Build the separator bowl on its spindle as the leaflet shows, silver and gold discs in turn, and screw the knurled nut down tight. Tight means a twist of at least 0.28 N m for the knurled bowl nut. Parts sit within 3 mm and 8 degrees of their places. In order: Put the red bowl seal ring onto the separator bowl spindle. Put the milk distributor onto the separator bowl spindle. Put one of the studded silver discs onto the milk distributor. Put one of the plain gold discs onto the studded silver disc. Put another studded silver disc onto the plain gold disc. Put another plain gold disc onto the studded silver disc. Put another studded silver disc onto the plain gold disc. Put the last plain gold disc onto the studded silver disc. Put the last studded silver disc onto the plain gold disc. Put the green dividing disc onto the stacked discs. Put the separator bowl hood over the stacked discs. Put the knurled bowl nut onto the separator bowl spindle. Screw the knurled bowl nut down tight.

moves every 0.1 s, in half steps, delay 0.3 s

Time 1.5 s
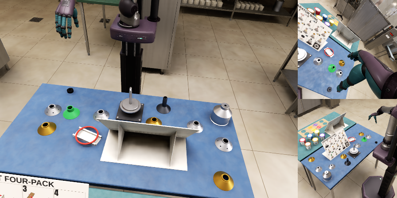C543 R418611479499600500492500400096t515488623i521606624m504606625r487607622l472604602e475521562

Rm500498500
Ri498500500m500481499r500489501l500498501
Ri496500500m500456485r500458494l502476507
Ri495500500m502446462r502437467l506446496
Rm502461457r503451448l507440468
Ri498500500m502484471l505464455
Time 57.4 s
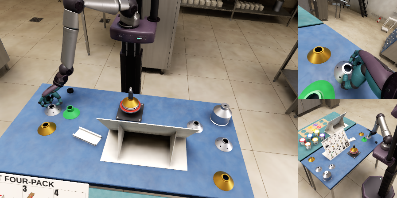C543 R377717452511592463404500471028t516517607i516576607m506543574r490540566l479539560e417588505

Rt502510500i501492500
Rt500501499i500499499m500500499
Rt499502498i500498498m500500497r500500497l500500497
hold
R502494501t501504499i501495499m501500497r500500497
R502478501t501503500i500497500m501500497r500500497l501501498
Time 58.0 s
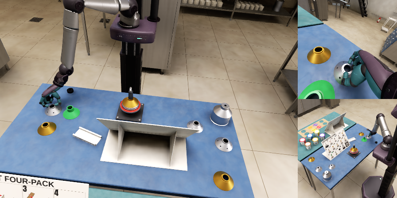C543 R377717452511592463404500471017t517525606i517569607m506543574r490540566l479539559e417588505

R506454502t501502500m500500497l501501498
R522426501m500500497r500501498l500500498
R542406504500496500500t500503499r500501498l500500498
R572406505500490500500i501497499m500501499
R596416506500484500500t500504499i501496499m500501499
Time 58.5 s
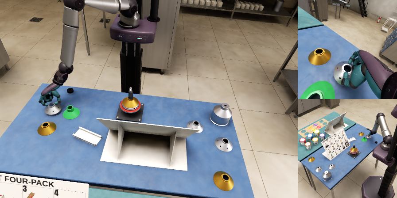C543 R378711452511592463404500471017t517524607i517569608m506543568r490541561l479540555e419582505

R616432506501478498500i501496498
R624442507501472498500t500505498i500495498m500500498r499501499l500501499
R628448508500468500500t500506498m500500497r499501498
R629450506500466500500i501494498l500501498
R629450506500466500500t500507498m500501498r500501498
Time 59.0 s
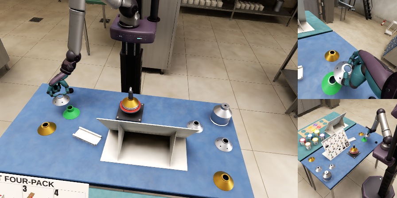C543 R395695453514593465408500462017t517525607i517569608m506544567r490541559l479540553e427566507

R629450506501464498500i501493497
R626450506501464498500
R626448506500462500500
R626448506500462500500
R629448506498462499500t501506498i501494498
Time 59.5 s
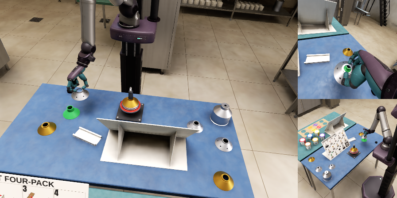C543 R423684454522593470420500440017t517525607i517569608m506545563r490543556l478542551e436554511

R629450506500464497500t501507498
R629450506501466498500i501493497
R629452506501468498500
R629456506500470500500i501494498
R631468507498474499500t500506498
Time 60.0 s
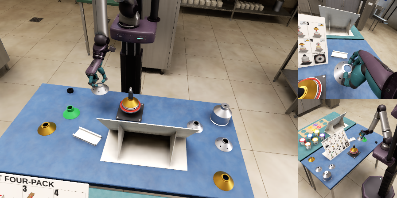C543 R452673456530593477440500420017t517525607i517569608m506545563r490543556l478542551e447543516

R628480508500478500500t500504499i501496499
R614492507i501497499m500499501r500500501l500500501
R592498505m500499502r500499502
R556500505498498499500m500499503l501499502
hold
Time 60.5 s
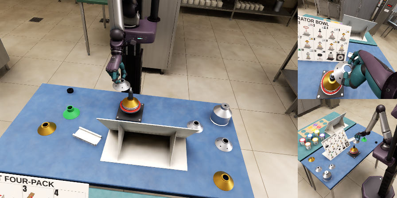C543 R480666457533593484457500410017t517525607i517569608m506545563r490543556l478542551e461536519

hold
hold
hold
hold
hold
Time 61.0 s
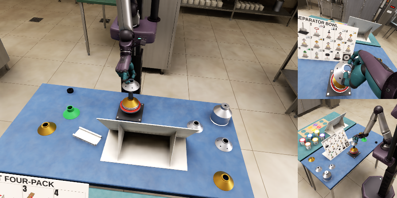C543 R490666457534593484458499409017t517525607i518569608m506544566r490542559l479541553e469536517

R496500502
hold
hold
R499498502
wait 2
R499530502
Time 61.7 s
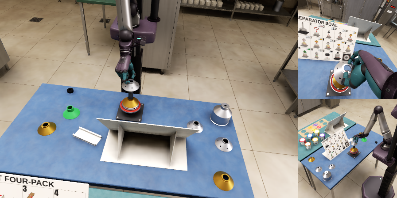C543 R489666457534593484459500409017t517525607i518569608m506544566r490542559l479541553e469536517

R498562503
R498590503
R496596502500500500500
R498592503
R498584503
R499574504
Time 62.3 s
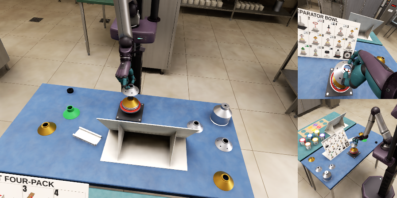C543 R489679457534593484459500409017t517525607i518569608m506544566r490542559l479541553e467547504

R498564503
R498542503
hold
hold
Rr500500501
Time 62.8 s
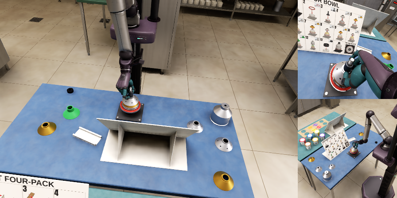C543 R489695457534593484459500409016t517525607i518569608m506544566r490542559l479541553e465562492

Ri500496498
Ri500496499r500500499
Rt500501500i500499500r500500499
Rt500499500i500501500
Rt500497500i500504500
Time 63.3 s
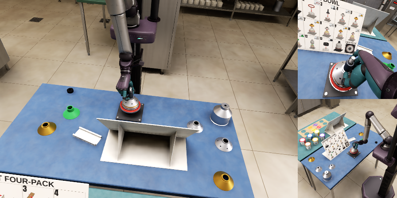C543 R489695457534593484459500409017t517525607i517569608m506544566r490542559l479541553e465563492

R500500503t499494500i500506500
Rt498493500i499507500m500500504r500499503l500500502
Rt499495500m500500506r500499505l500500503
Rm500500506l500500503
R499494502m500500503r500500504
R499468502m500500503r500500502l500500502
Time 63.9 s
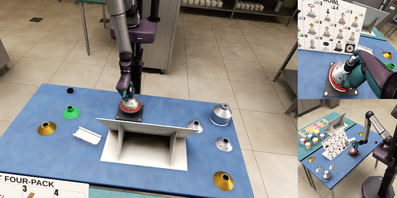C543 R489695457534593484458500409027t516518607i517576608m506544569r490541560l479540555e465563491

R499438502m500500503r500500502
R500406503
R499392502l500499501
R485404496
R467428490m500500499
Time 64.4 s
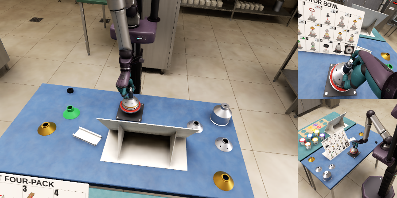C543 R489689457534593484458500409028t516517607i516577608m506544575r490540565l478540558e465558494

R437462480500502500500l501499501
R411488472501506498500
R388510465501510498500
R378522462500514500500
R376528461500518500500
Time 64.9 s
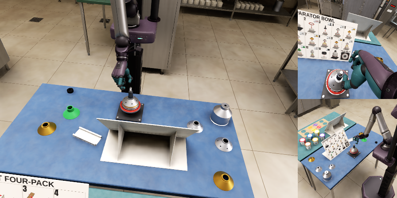C543 R481673454534593484457500410029t516517607i516577608m506544574r490540566l479539560e461542510

R378532462500522500500
R378534462500526500500
R376534461499528502500
R376534461499528502500
R376534461499528502500
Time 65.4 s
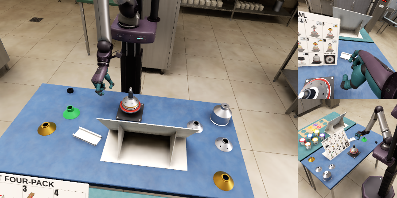C543 R457678446532593480447500415029t516517607i516577608m506544574r490540566l479539560e449548509

R379534460499530502500
R379532460499530502500
R380532459500530500500
R379532460500528500500
R379532460499528502500
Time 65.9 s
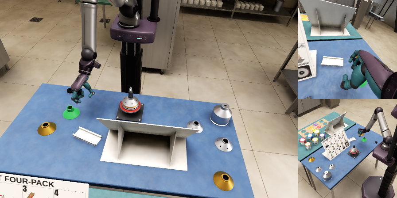C543 R430686436527593474430500428029t516517607i516577608m506544574r490540566l479539560e439557505

R379532460499526502500
R380532459499524502500
R382534460499522502500
R390546463499520502500
R402558467499516502500
